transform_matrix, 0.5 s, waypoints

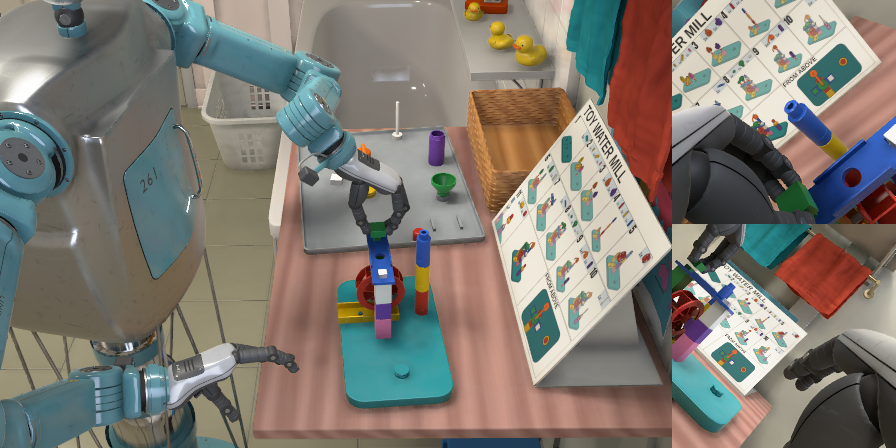R 310 -206 99, 60 30 -74, 66 34 67, 96, tips 15 -12 123, 21 106 124, 4 106 125. L 436 97 171, 0 -2 -100, -98 -22 0, 19, tips 15 -30 124, 21 -64 126, 4 -64 125. Base. Camera 579 -925 930, -16 79 -59, 98 18 -4
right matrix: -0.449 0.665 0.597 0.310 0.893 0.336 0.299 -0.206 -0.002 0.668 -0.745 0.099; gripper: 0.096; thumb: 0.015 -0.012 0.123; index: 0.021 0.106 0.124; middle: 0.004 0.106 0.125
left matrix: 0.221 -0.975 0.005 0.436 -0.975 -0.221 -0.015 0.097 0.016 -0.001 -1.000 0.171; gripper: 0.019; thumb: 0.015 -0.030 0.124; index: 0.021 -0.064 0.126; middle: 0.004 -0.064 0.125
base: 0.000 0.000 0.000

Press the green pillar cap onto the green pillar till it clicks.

right matrix: -0.449 0.665 0.597 0.310 0.893 0.336 0.298 -0.205 -0.002 0.667 -0.745 0.099
left matrix: 0.220 -0.975 0.013 0.434 -0.974 -0.221 -0.049 0.098 0.051 -0.001 -0.999 0.161; gripper: 0.005; thumb: 0.017 -0.048 0.119; index: 0.020 -0.052 0.121; middle: 0.004 -0.058 0.123
base: -0.001 0.000 0.000
